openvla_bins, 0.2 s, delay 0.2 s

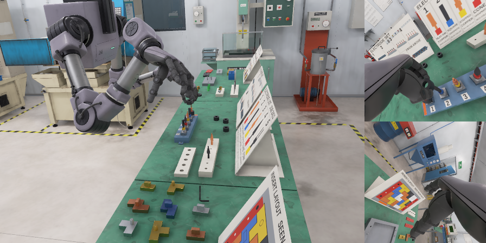R -33 -66 758, -4 97 -22, 88 -7 -47, 96, tips 15 -12 123, 26 105 124, 5 106 125, -16 106 122, -40 102 103. L 42 -117 1650, 6 92 38, -100 2 10, 24, tips 15 -25 124, 22 -64 125, 5 -65 125, -12 -43 56, -28 -40 51. Base. Camera 666, -6 -92 -38

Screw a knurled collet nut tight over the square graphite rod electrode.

128 128 128 128 128 128 255 128 128 128 128 128 128 128 128 128 128 128 128 128 128 128 128 129 127 128 127 128 26 128 128 128 128 128 128 128 128 128 128 128 128 128 128 128 128 128 128
